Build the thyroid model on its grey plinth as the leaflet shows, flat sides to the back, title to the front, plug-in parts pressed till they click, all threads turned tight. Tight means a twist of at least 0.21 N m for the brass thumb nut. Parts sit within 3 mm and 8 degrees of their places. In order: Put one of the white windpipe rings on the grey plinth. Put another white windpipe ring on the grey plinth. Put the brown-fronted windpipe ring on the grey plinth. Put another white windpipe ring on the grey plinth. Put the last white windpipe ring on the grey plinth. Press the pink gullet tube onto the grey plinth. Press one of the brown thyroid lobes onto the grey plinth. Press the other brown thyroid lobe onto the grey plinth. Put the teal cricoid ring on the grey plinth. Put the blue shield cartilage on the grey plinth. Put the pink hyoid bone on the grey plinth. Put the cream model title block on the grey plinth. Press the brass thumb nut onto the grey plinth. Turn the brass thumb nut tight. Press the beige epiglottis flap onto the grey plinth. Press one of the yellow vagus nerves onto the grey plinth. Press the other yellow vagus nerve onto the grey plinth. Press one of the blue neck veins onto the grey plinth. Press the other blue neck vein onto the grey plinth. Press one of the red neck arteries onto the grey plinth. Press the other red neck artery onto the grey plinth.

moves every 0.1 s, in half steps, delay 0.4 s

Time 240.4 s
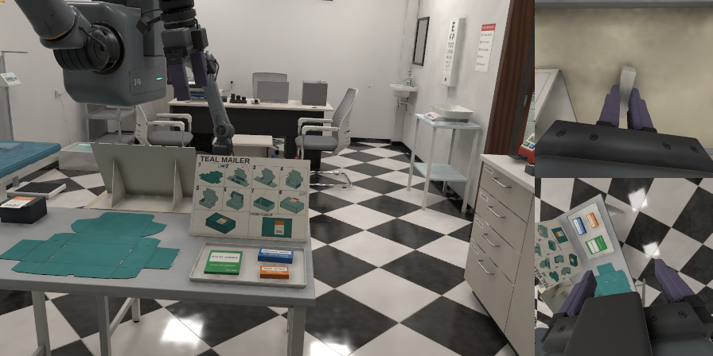C516 R463525499517597516479519404094e375455479 L458663728500600500597500475017e435524747

hold
hold
hold
hold
L500496500
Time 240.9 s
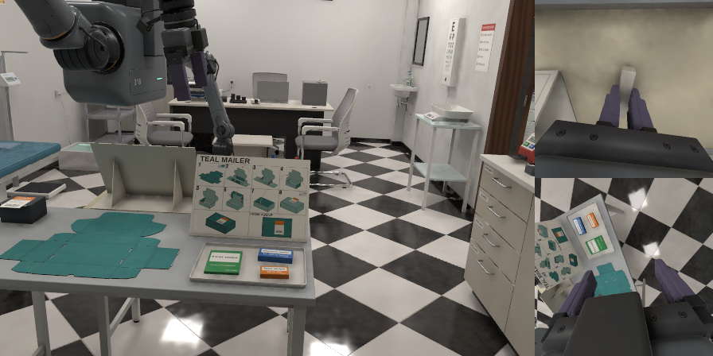C516 R463525499517597516479519404094e375455479 L458663728500600500597500474017e435524747

L500480500
L500462500500496500500
L502462501499478497500
L502472501498458495500
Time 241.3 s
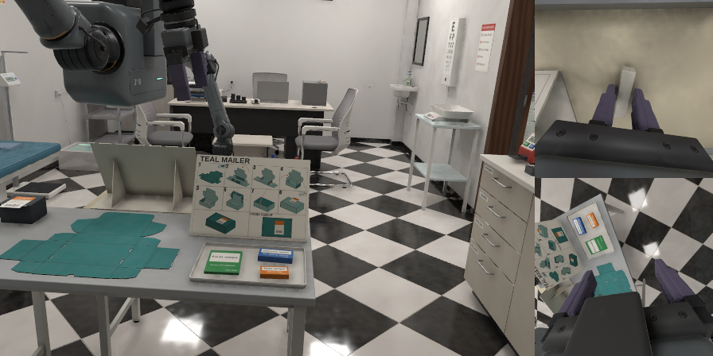C516 R463525499517597516479519404094e375455479 L458663728500600500597500474028e435524747

L500480500497446492500
L500484500495440491525
L503486499493436490500
L503488499491436490540
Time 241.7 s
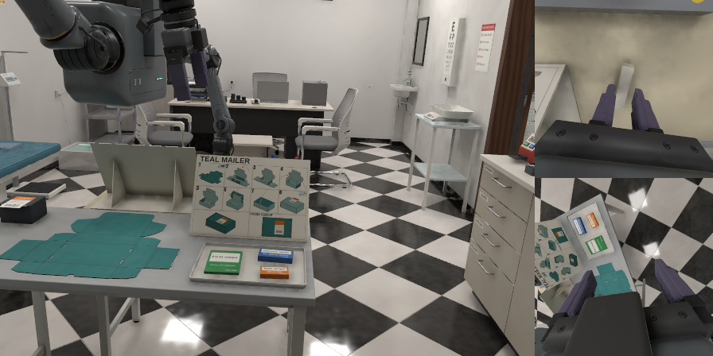C516 R463525499517597516479519404094e375455479 L458657728501600500598499481028e438516747

L503488499491438491540
L503486499489438491540
L504486500489436491540
L502488501488438493539
